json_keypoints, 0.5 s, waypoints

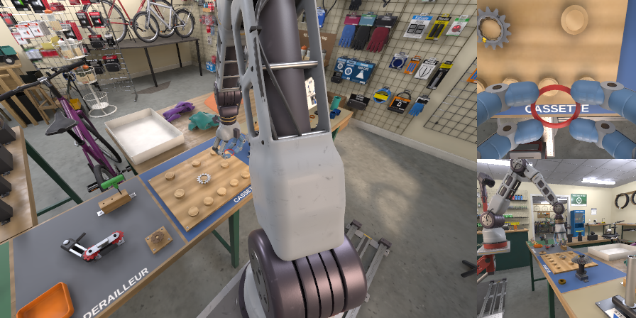R 656 -247 141, 0 1 -100, -1 -100 -1, 24, tips 18 -21 130, 18 19 130, -18 18 131, -18 -20 131. Base. Camera 212 132 631, 54 -52 -67, -70 -72 0
{"arm": {"points": [656.3, -247.3, 261.0, 655.9, -224.5, 141.1, 655.6, -268.7, 140.9], "thumb": [18.5, -21.0, 130.1], "index": [18.4, 19.2, 130.1], "middle": [-18.4, 18.4, 130.7], "ring": [-18.4, -19.7, 130.5]}, "base": [0.0, 0.0, 0.000]}

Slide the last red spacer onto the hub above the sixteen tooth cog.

{"arm": {"points": [686.2, -410.8, 267.2, 685.8, -396.1, 147.2, 685.6, -425.3, 147.2], "thumb": [18.4, -19.9, 129.5], "index": [18.4, 13.9, 128.1], "middle": [-18.4, 14.5, 129.2], "ring": [-18.4, -14.1, 128.3]}}
